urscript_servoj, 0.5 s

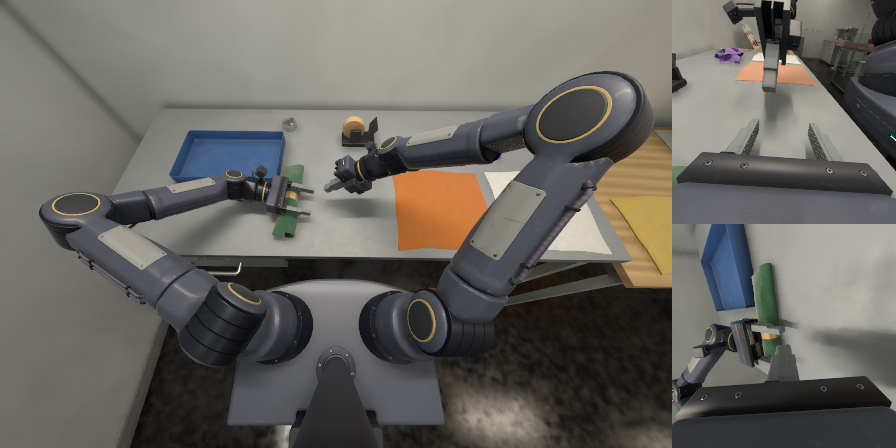R joints 1 36 14 111 39 30 -18, 440 22 934, 7 74 -67, -7 -67 -74, 0. L joints 55 63 50 104 9 50 64, 418 86 893, -8 -96 -25, -100 9 0, 70. Torso joints 495. Base. Head 0 63. Camera 36 1 1488, 45 0 -89, 0 -100 0
servoj([0.0156, 0.6313, 0.2520, 1.9379, 0.6733, 0.5206, -0.3203]) # right
rq_move(255) # right
servoj([0.9520, 1.1050, 0.8796, 1.8218, 0.1486, 0.8748, 1.1083]) # left
rq_move(92) # left
set_torso([0.495])
set_base([0.000, 0.000, 0.0000])
set_head([-0.0016, 1.1001])

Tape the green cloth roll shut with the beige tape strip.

servoj([0.9829, 1.0691, 0.8949, 1.8085, 0.1643, 0.9389, 1.1132]) # left
set_base([0.000, 0.000, 0.0002])
